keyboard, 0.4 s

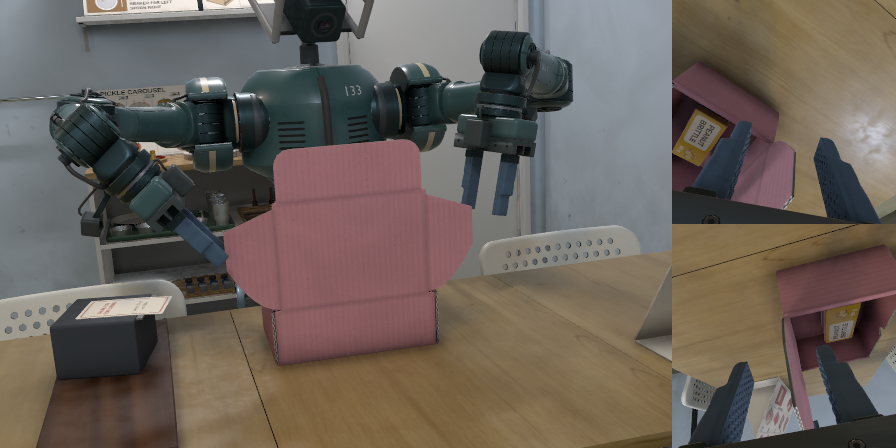R -169 228 949, 64 75 14, -21 0 98, 50. L 196 212 1062, -19 98 -9, 57 4 -82, 50. Base. Camera 398, -1 21 98, 100 6 0

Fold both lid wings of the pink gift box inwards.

L> a4 s23 k1 e16 l2
